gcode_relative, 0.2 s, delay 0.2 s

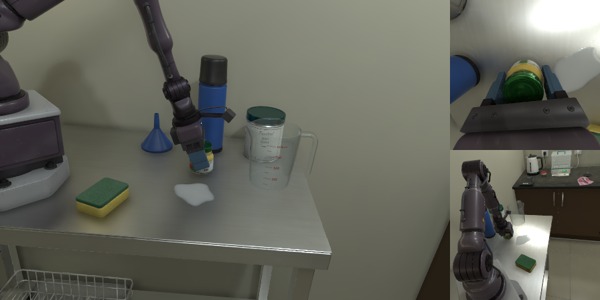R 216 375 900, 22 26 -94, 76 -65 0, 59. Camera 804 -130 1292, -64 64 -43, 68 73 7

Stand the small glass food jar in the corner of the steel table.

G91 G1 X-0.7 Y0.0 Z15.4 A0.0 B0.0 C0.0 S47.8
